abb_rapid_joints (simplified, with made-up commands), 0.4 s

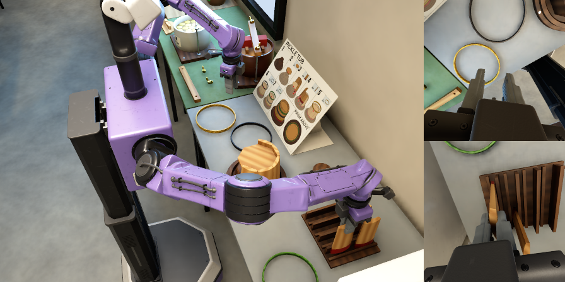R joints 129 49 30 81 -42 -82 -144, 560 -428 161, 1 -10 -100, -5 99 -10, 12. L joints 148 47 45 126 -32 -87 42, 392 177 251, 0 0 -100, -67 -74 0, 30. Torso joints 805. Base. Camera 101 -835 1084, 13 67 -73, 97 -24 -5
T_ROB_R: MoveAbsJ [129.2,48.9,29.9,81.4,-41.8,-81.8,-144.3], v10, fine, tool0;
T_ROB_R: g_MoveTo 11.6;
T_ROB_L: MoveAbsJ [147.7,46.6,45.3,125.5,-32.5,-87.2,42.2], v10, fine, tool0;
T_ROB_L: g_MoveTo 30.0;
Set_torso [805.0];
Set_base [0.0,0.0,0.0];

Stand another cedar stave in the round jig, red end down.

T_ROB_R: MoveAbsJ [146.3,49.9,23.6,98.2,-38.1,-87.4,-118.9], v200, fine, tool0;
T_ROB_R: g_MoveTo 0.0;
T_ROB_L: MoveAbsJ [147.9,46.7,45.4,125.5,-32.3,-87.4,42.3], v10, fine, tool0;
Set_torso [804.0];
